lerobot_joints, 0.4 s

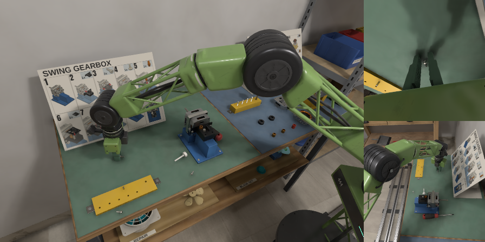R joints -3 55 67 0 58 170, 1066 49 -3, 0 0 -100, 23 -97 0, 17. Torso joints 562. Base. Camera 794 536 680, 7 -74 -67, -98 -16 8
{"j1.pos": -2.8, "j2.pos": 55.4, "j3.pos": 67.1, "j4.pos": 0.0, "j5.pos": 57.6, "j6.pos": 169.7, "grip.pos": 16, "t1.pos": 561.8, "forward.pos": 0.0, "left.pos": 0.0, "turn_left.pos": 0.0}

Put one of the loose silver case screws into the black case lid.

{"j1.pos": -2.8, "j2.pos": 55.5, "j3.pos": 67.1, "j4.pos": 0.0, "j5.pos": 57.6, "j6.pos": 169.7, "grip.pos": 0, "t1.pos": 561.5, "forward.pos": 0.0, "left.pos": 0.0, "turn_left.pos": 0.0}
